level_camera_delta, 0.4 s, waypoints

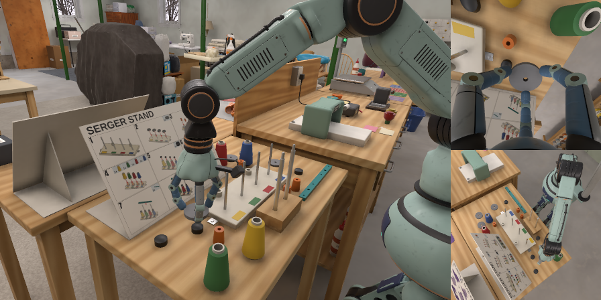R -47 389 539, -1 100 -1, -75 -1 -66, 53, tips 0 -35 146, 29 17 147, -30 17 147. Camera 505, 2 41 91, 100 -5 0

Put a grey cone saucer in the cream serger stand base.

R567435626500532500485t500502500i496497499m504498499
